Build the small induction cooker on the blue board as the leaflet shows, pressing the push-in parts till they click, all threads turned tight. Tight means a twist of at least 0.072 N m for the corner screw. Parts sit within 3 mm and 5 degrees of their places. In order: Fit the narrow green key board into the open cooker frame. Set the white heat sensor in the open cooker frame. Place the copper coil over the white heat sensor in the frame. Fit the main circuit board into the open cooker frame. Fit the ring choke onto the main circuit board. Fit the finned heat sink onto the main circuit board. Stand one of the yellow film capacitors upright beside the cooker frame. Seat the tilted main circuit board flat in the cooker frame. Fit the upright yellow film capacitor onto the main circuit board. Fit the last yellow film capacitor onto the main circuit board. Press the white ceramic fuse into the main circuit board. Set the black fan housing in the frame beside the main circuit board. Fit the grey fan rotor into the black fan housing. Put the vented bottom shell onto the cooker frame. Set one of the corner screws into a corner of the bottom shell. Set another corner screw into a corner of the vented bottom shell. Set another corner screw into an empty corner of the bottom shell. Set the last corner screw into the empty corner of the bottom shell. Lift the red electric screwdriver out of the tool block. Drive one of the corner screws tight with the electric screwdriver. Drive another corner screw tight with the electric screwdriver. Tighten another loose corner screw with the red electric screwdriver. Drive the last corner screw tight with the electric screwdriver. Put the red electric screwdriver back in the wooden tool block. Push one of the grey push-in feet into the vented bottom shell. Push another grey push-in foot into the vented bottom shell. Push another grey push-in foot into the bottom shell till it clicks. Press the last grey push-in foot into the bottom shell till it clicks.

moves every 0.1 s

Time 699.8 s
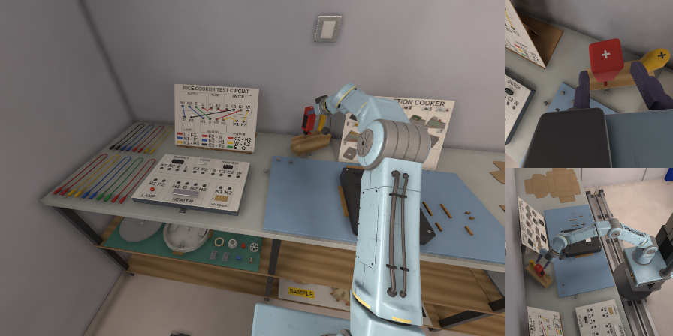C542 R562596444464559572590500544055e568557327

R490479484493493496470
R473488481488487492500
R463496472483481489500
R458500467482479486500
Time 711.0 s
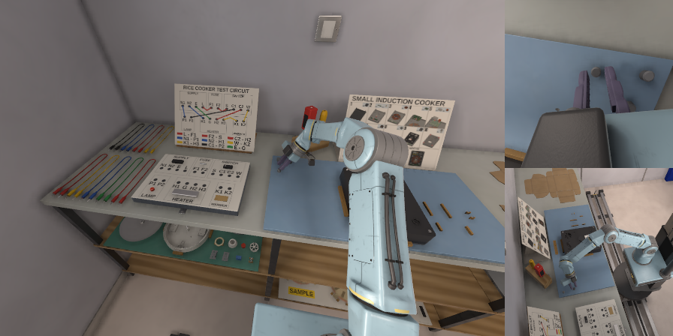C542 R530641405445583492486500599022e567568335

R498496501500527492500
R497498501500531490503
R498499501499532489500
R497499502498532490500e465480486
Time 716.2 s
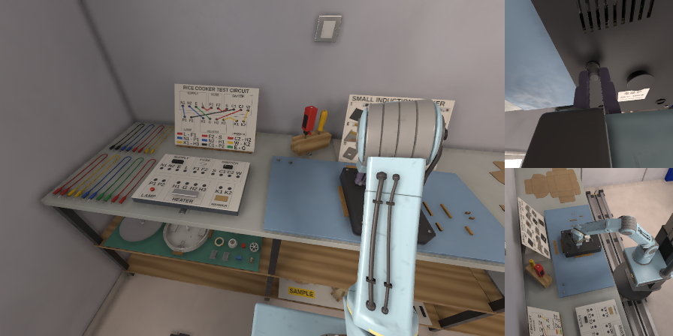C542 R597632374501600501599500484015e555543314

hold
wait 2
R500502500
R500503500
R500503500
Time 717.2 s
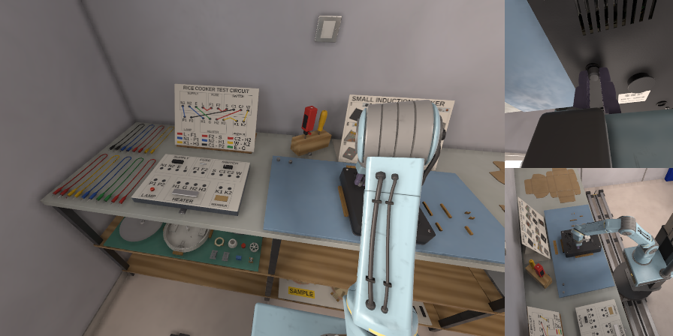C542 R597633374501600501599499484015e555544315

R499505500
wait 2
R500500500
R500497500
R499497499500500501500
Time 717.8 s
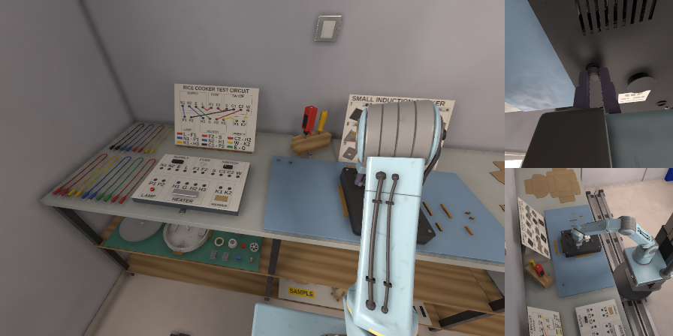C542 R597633374501600501599500484015e555543314

R499499499
R500502500
R500503500
R500503500
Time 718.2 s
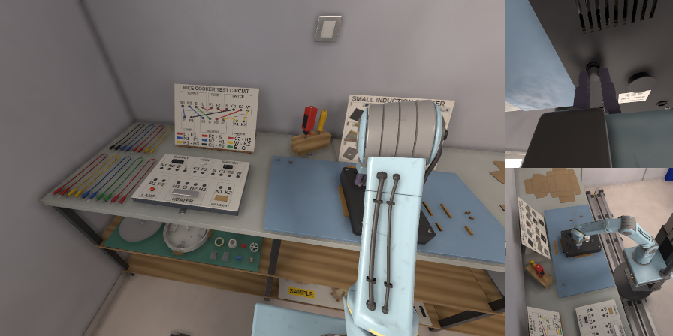C542 R597633374500600501599500484015e556543314

R500503500
R500504500
R499505500
R499506500
hold
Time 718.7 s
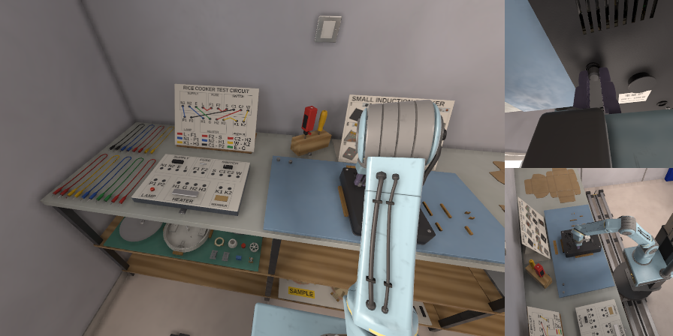C542 R597633374501600501599500484015e556544315

hold
R500499500
R500494500
R500494500
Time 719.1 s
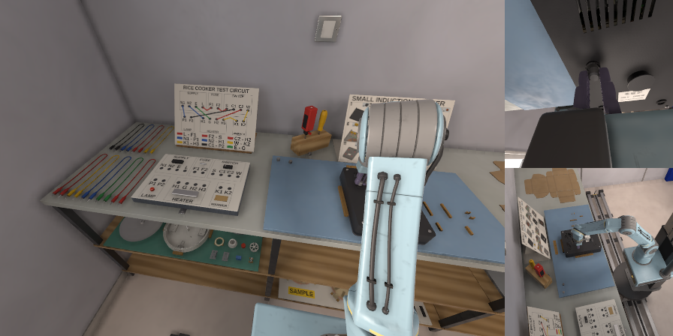C542 R597631374500600501599500484015e556543314

R500497501
hold
hold
R500501500
R500503501
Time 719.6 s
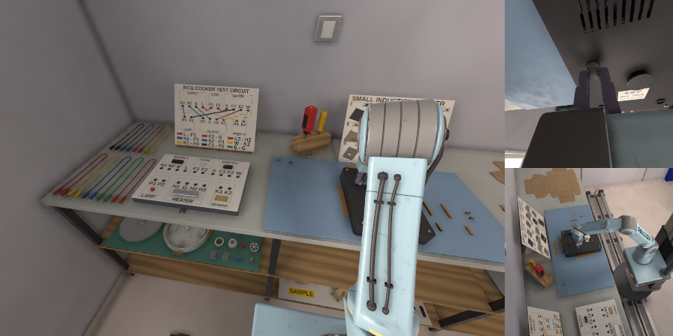C542 R597631374500600501599500484015e556543314

R500504501
R500504500
R500503500
R500503500
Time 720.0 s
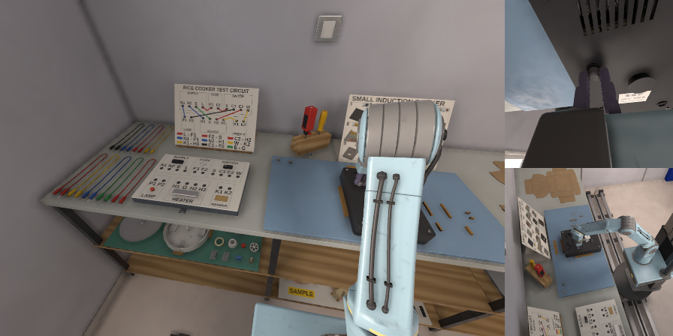C542 R597633374500600501599500484015e556544315

R500503500
R500504500
hold
hold
R500503500
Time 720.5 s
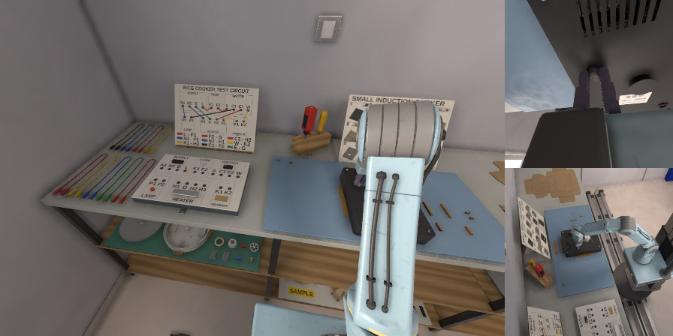C542 R597634374500600501599500484015e556544315

R500505500e497503504
R500507500
R500509500
R500511500
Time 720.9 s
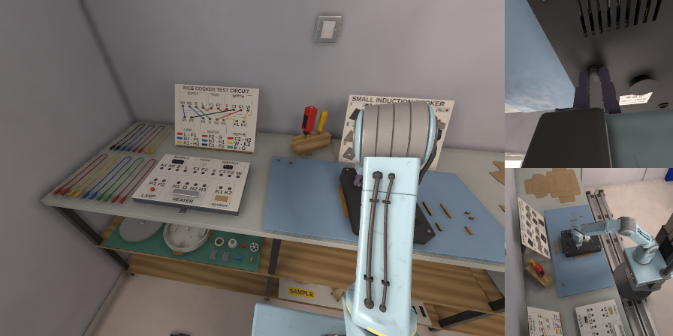C542 R597634374500600501599500484015e555544316

R500500501
hold
hold
R500500500
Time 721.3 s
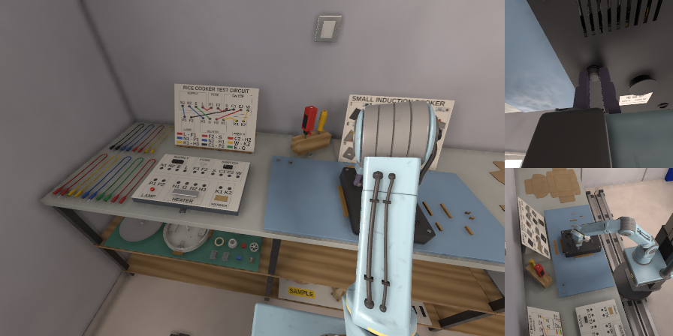C542 R597634374500600501599500484015e555544315

hold
hold
R500500500500500500510
R500500500500500500507
hold
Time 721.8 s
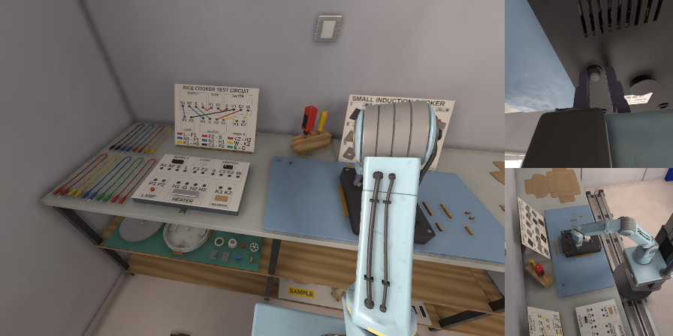C542 R597634374500600501599500484022e555544315

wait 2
R500500500
R499499500
R499492500
R497485502
R489481508
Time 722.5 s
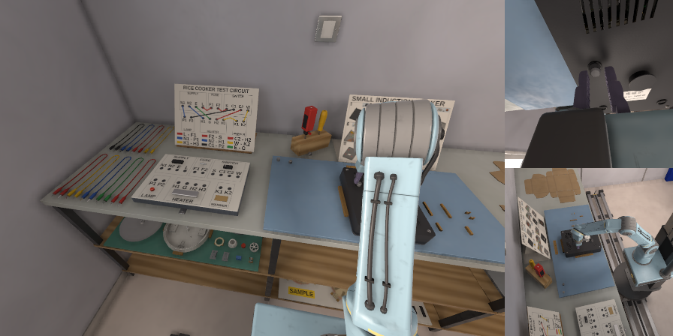C542 R596631375500600501599500484022e554543314

R477481517499500500503
R462489528
R453497535500500500500
R448500539
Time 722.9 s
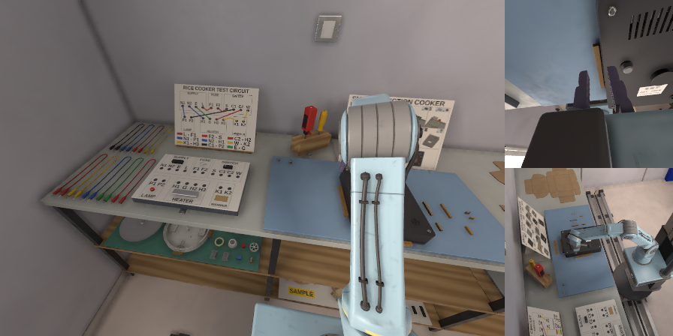C542 R581625386500600500599500484025e548545317

R449500538
R449501538
R448501538e477526522
R449500538
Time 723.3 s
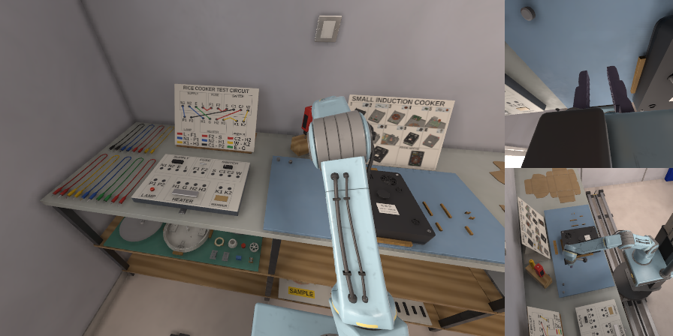C542 R558625403500600500599500484025e538555326

R450500537
R457500533
R463501528
R467503526
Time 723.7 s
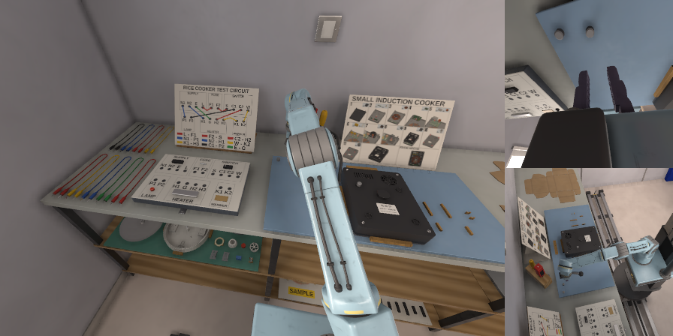C542 R539625417500600500599500484025e533570336

R471511523
R475518520
R479523516
R488529509
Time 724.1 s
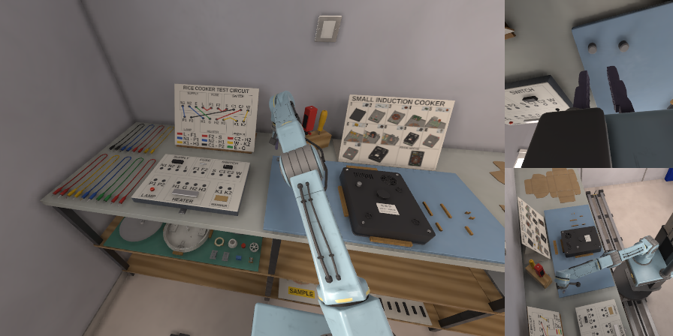C542 R527632426500600500599500484025e532587344

R496528503
R500517500
hold
R500499500
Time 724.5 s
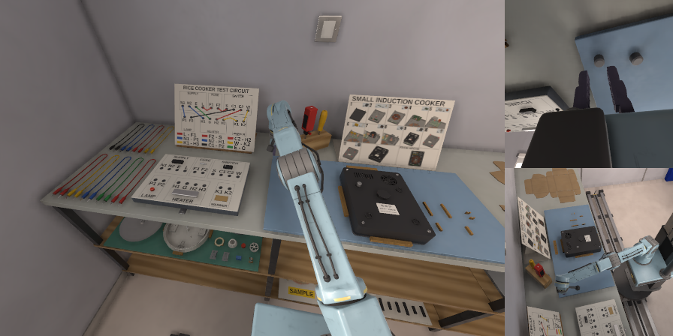C542 R526640426500600500599500484025e531589345

hold
hold
R504507500
R506515500
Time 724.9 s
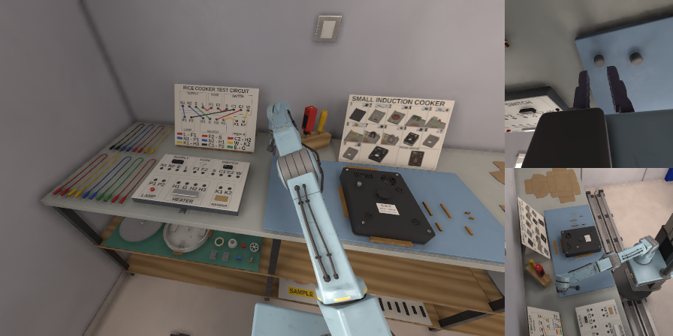C542 R527641427500600501599500484025e531589345

R504517500
R501514500500500500475
R501508500
R502502500
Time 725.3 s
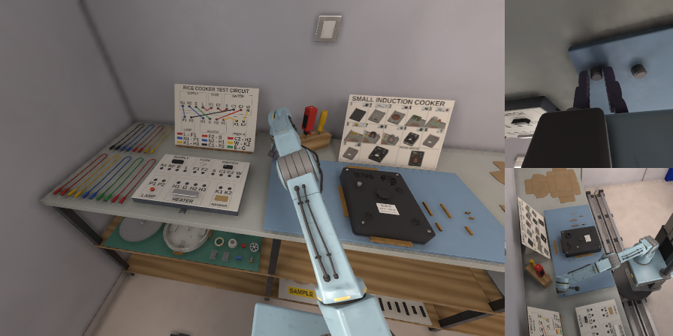C542 R528647427500600500599500484015e530590345

R502499500
hold
hold
hold
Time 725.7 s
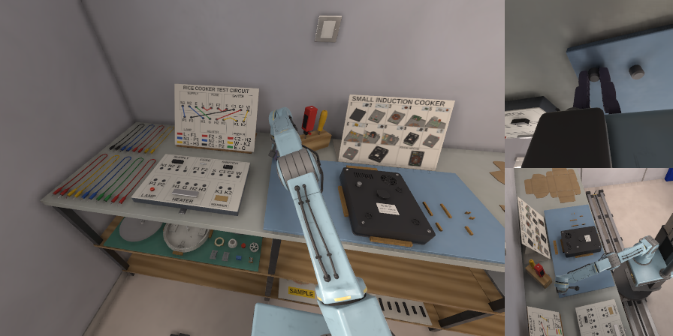C542 R529647427500600500599500484015e531590345

R501483499
R503469496
R509472488
R515486480
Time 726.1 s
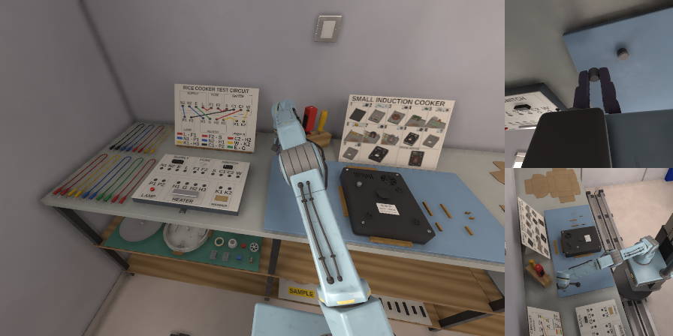C542 R531637423500600501599500484015e531583342

R517490476
R519491474e496465479
R523494469
R527497463
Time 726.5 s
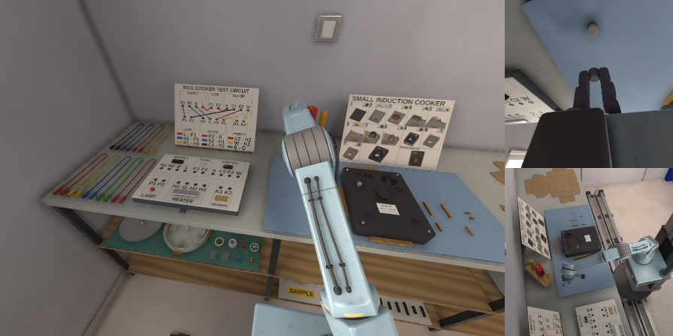C542 R541634410500600501599501484015e530566333

R532497457
R535498453
R538498450
R539498448
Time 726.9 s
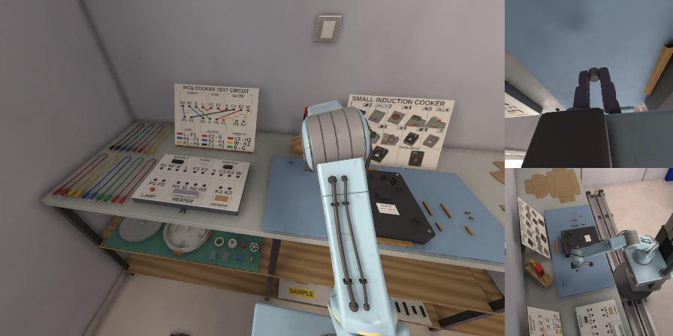C542 R556633389500600501599500484015e535549320

R538498448
R539498448
R539498448
R539498449e516481473
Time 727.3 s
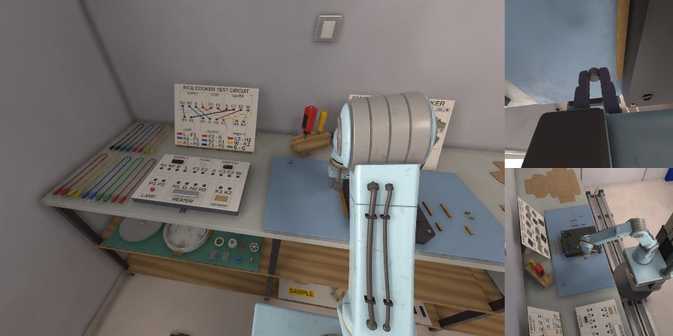C542 R573633366500600501599500484015e543538306

R539498448
R537498450
R534498455
R527499464
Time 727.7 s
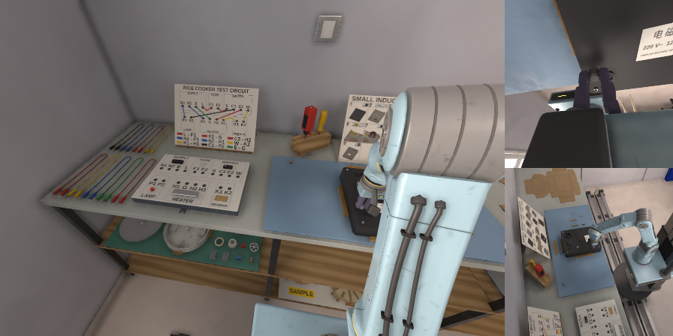C542 R589632345500600501599500484015e550531294

R518499477
R508500490
hold
hold
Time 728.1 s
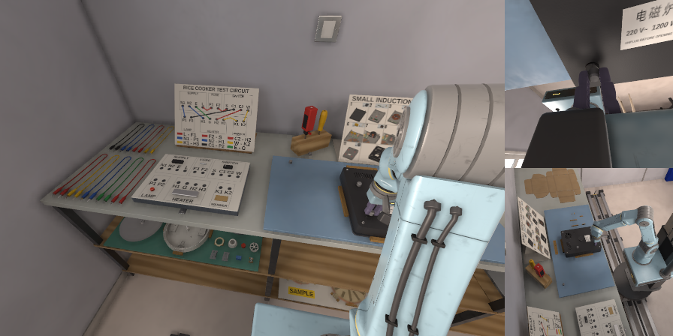C542 R592632341500600501599500484015e553529291

hold
R499500500
R498501500
R499502500
R500503500
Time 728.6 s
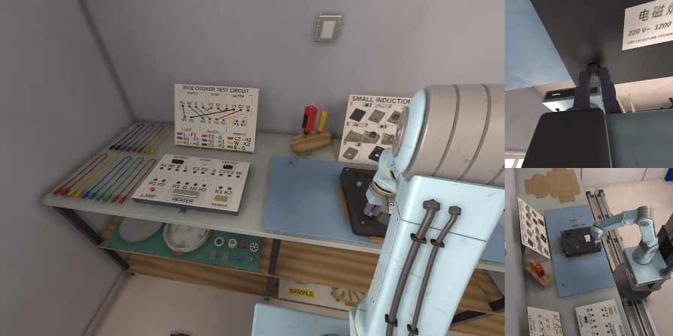C542 R592632341500600501599500484015e553529291

R500504500
R500503500
R500503500
R500503500
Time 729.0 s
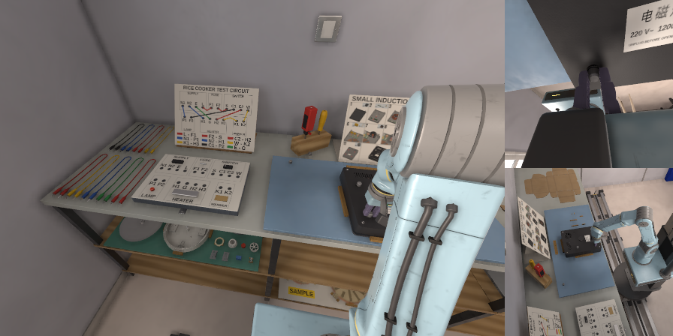C542 R592634341500600501599500484015e553530292

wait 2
R500502500
R500504500
R500506500
R500508500
R500500500
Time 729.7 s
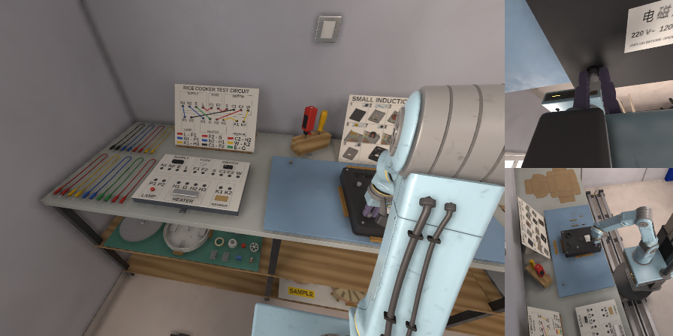C542 R592634341501600501599499484015e553530293

hold
hold
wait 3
R501500501500500500510
R500500501500500500507
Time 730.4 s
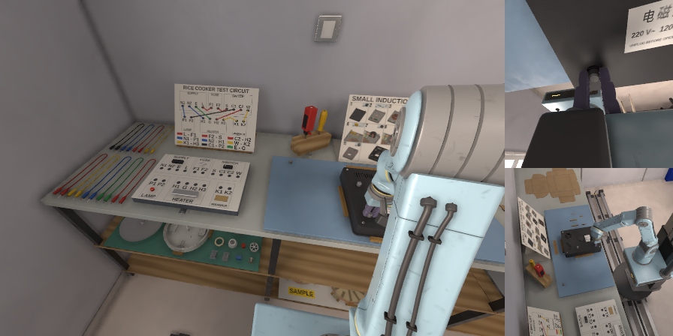C542 R592634341500600500599500484016e553530293

hold
R501500500
hold
R500500500
R499500500
R499495500
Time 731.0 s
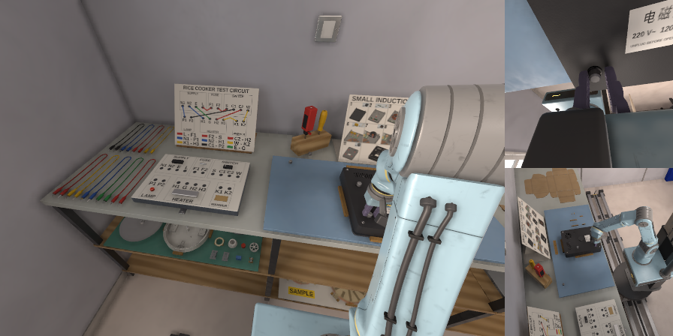C542 R591634341500600500599500484022e553530293

R499487500
R495483507
R488486519500500501503
R479492532
